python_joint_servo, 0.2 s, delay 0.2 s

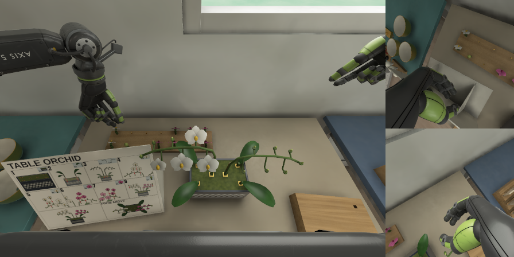R joints 119 75 -93 103 -84 100 -84, 431 -366 435, -2 55 -83, 44 -74 -50, 25, tips 15 27 124, 23 67 125, 6 67 125, -10 40 66, -21 39 60. L joints 114 50 -115 105 -74 94 -61, 401 238 298, -38 -44 -81, -17 -83 53, 16, tips 15 -31 124, 24 -62 125, 6 -62 125, -10 -40 66, -21 -39 60. Torso joints 444. Base. Head 0 54. Camera 96 0 683, 58 0 -81, 0 -100 0
right.servo_j([2.082, 1.304, -1.628, 1.791, -1.471, 1.741, -1.465])
right.gripper.move(0.025)
right.move_thumb(0.015, 0.027, 0.124)
right.move_index(0.023, 0.067, 0.125)
right.move_middle(0.006, 0.067, 0.125)
right.move_ring(-0.010, 0.040, 0.066)
right.move_little(-0.021, 0.039, 0.060)
left.servo_j([1.990, 0.879, -2.014, 1.833, -1.285, 1.642, -1.071])
left.gripper.move(0.016)
left.move_thumb(0.015, -0.031, 0.124)
left.move_index(0.024, -0.062, 0.125)
left.move_middle(0.006, -0.062, 0.125)
left.move_ring(-0.010, -0.040, 0.066)
left.move_little(-0.021, -0.039, 0.060)
torso.move(0.444)
base.move(0.000, 0.000, 0.000)
head.move(0.002, 0.948)

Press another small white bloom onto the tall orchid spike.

right.servo_j([2.083, 1.304, -1.628, 1.790, -1.470, 1.743, -1.466])
right.move_middle(0.006, 0.066, 0.125)
right.move_ring(-0.010, 0.041, 0.066)
right.move_little(-0.021, 0.039, 0.059)
left.servo_j([1.928, 0.967, -2.094, 1.689, -1.271, 1.536, -0.777])
left.gripper.move(0.017)
left.move_index(0.025, -0.062, 0.124)
left.move_ring(-0.010, -0.040, 0.065)
